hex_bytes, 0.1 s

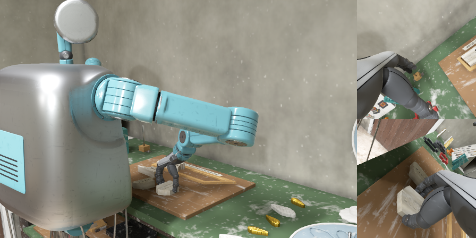R -56 538 1306, -1 100 1, -70 -1 71, 50, tips 15 15 124, 21 80 125, 4 81 125. L -263 335 1633, 0 100 0, -66 0 -75, 96, tips 15 12 123, 21 -106 124, 4 -106 125. Base. Camera 574, -1 22 98, 100 4 0

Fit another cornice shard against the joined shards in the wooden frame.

7FF7FF7B5800800800A4B7FE81E7FD80A7DB8007FF7C57F9800800800800800800000800800800800800800800800800800800800
